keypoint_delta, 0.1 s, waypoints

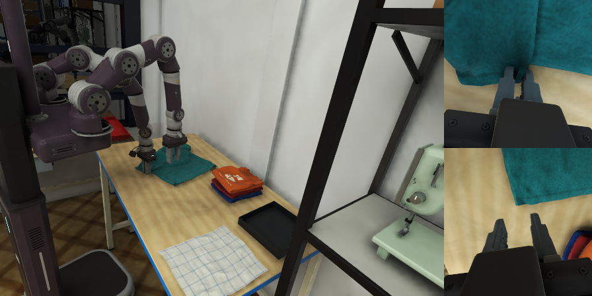R -168 570 1084, 0 100 0, 66 0 75, 35. L -312 696 1163, 1 100 1, 76 -1 -65, 14. Base. Camera 711, 5 41 91, 99 -11 0

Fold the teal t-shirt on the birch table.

R500500499500500503499499503 L496500505495500503505500493 B500500501
